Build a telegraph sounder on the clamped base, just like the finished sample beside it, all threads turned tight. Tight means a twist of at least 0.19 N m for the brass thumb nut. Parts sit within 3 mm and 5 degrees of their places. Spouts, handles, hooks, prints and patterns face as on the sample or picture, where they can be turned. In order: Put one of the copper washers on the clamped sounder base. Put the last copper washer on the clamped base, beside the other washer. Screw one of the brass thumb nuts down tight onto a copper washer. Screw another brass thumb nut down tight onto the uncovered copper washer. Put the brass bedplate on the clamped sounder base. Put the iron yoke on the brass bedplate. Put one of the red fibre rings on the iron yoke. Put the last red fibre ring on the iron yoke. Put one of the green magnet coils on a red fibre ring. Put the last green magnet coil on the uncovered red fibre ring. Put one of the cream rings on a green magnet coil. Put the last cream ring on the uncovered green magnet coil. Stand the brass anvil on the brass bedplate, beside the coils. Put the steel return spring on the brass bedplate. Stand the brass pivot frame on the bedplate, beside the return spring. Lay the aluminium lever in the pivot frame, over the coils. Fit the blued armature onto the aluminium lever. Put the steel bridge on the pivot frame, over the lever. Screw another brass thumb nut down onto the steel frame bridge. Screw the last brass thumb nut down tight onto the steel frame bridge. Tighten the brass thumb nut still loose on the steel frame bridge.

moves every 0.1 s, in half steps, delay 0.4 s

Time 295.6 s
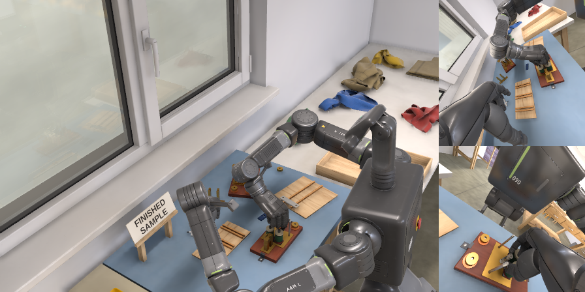C533 R538775550507600494577491437009t515530624i515565626m507543574r490540566l479539559e567721619 L486745518500600500475500403056t515500624i515403625m506456574r490459566l479461559e505741439

R508430537501522502500e537460531 L505522590501496502500t500489500i500512500
R511454554501532502500 L506524596t500491500i500512500
R513476562501536502500e554508559 L507526598500498500500t500499500i500503500r500500499
R512484563501538502500e555518558 L505526599500498500500t501494499i501508499m500500498r500500498l500500498
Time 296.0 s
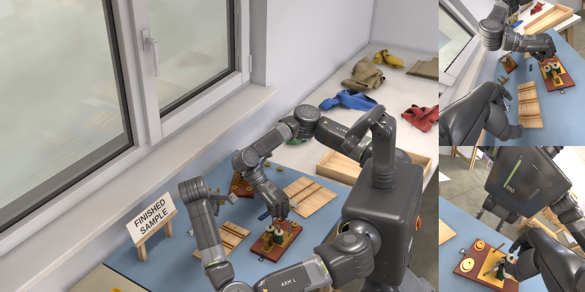C533 R538762552507600494575491435009t515530624i515565626m507543574r490540566l479539559e570714620 L486749531500600500476500403032t515484624i515418626m506456574r490459566l479461559e501743449

R511490561503538501500e558508551 L505526595501496502500t500498500i500503500m500500501r500501500l500500501
R511490558503538501500e562496545 L505526595501496502500t500497499i500505499m500500501l501500500
R512490560503538501500e565498543 L505526595501496502500t500501500i499500500r500500501l500500501
R512488563501538502500e565498538 L504526597
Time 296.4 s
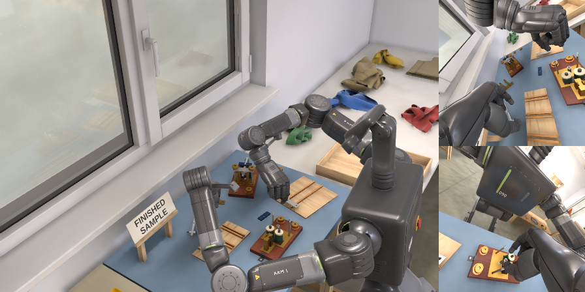C533 R540755564504600494557492418009t515530624i515565626m507543574r490540566l479539559e581713631 L487755552501600500478500402020t515477624i515429625m506456573r490459565l479461559e498745465

R511488561501538502500e564498534 L504526597501498502500
R512488560503536501500e561498529 L505526595501496502500
R510488559503538501500e562500526 L505524590
R510488559503538501500e560502523 L503522584
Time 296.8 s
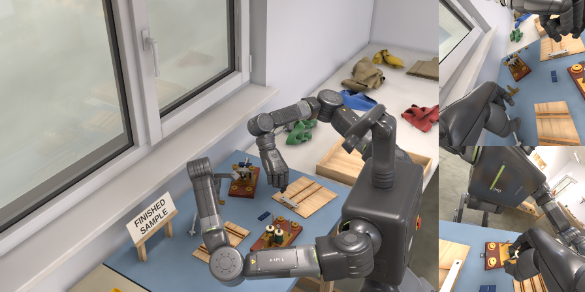C533 R542753578502600494529494405009t515530624i515565626m507543574r490540566l479539559e595712641 L487762574500600500481500402017t515476624i515431625m506456574r490460566l478461560e498745481

R511488558502536499500e560498518 L502518571501498502500
R511488558502536499500 L503514556
R509488558503538501500 L502510538
R509488558503538501500 L500506523502498499500
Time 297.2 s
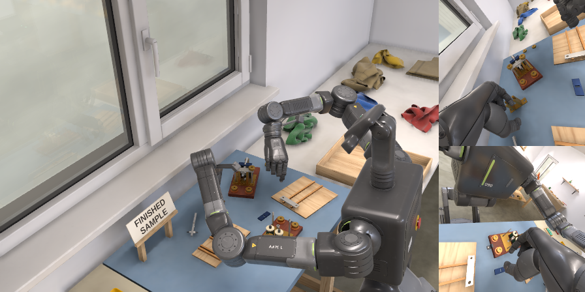C533 R544751590500600495505495400009t515530624i515565626m507543574r490540566l479539559e609712646 L488767591500600499482500402017t515476624i515431625m506456574r490460566l478461560e501744499

R509488555502536499500 L501500509
R509490555503536498500
R509488558504538500500 L501498497501500502500
R509488558503538501500e545496501
